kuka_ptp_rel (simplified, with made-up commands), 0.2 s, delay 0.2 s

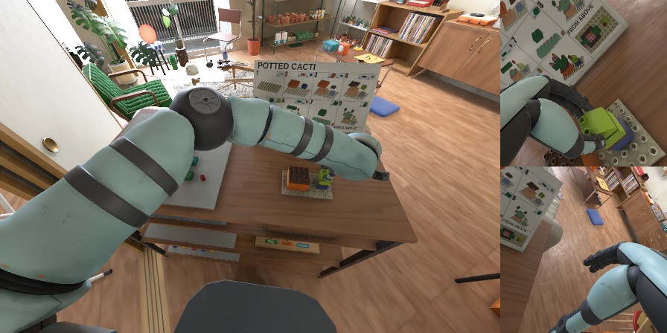R joints 112 96 -66 107 -132 123 -164, 448 -369 377, -8 3 -100, 90 -42 -8, 81, tips 13 -10 103, 18 89 104, 3 90 105. L joints 112 4 -96 72 91 -83 125, 491 -175 72, 0 -1 -100, -100 0 0, 26, tips 13 -18 104, 20 -56 105, 5 -57 105. Torso joints 231. Base. Head 7 43. Camera 147 7 500, 62 9 -78, 12 -99 -2

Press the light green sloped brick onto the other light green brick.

R: PTP_REL {A1 -0.09, A2 -0.07, A3 -0.03, A4 -0.16, A5 0.02, A6 -0.13, A7 -0.03}
L: PTP_REL {A1 -0.60, A2 -0.38, A3 -0.36, A4 -0.27, A5 -0.64, A6 0.34, A7 0.17}
L: GRIP(11.1)
